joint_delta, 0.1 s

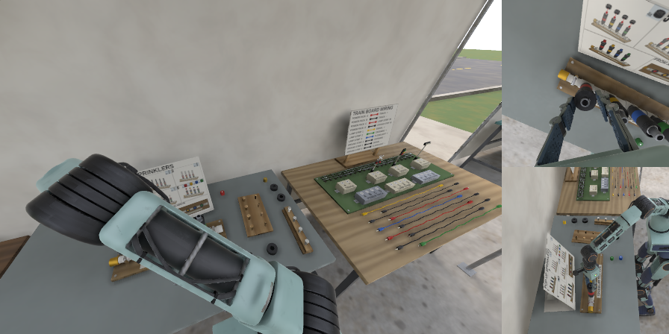R joints -56 51 -20 71 19 61 172, 463 438 166, -1 2 -100, 66 -75 -2, 47. Torso joints 405. Base. Camera 0 105 754, 74 -27 -62, -34 -94 0

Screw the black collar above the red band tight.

R417540342497641534499489 T501 B500500500
